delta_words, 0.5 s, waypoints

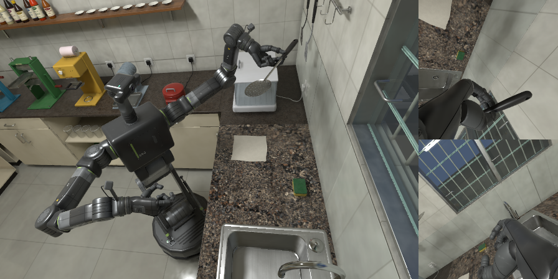R -254 719 462, 58 31 75, 79 0 -61, 22, tips 17 21 106, 17 73 107, 6 43 74, -10 40 66, -22 39 60. L 227 508 918, 81 -17 -56, -19 -98 2, 7, tips 16 -34 124, 24 -56 126, 6 -57 125, -10 -43 55, -22 -42 51. Camera 1206, -11 72 69, 99 15 0

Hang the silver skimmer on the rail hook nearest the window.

R down 1 near 1 tipaway 0 close 1t500501500i500500500m500500500r500500500l500500500 L right 58 up 72 away 32 tipaway 1 cw 3 tipright 5 close 7t506481493i499509497m499510495r500500500l500500500
